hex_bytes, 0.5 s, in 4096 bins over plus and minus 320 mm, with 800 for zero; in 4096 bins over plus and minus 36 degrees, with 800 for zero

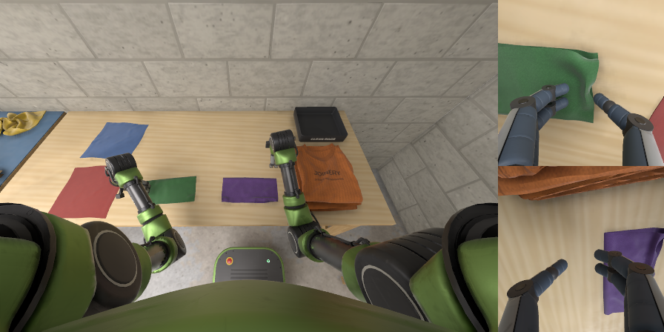R 119 679 460, 0 100 0, -2 0 -100, 40, tips 0 -29 146, 12 28 146, -12 28 147. L -519 740 322, 7 100 1, -99 7 -7, 36, tips 0 27 146, 12 -26 147, -12 -26 147. Base. Head 0 58. Camera 771, 0 85 53, 100 0 0

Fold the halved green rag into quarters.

800800800800800800B028008008008008008008008008007FA8057F5800800800A048008198008007DC8018007E7801800800800800800
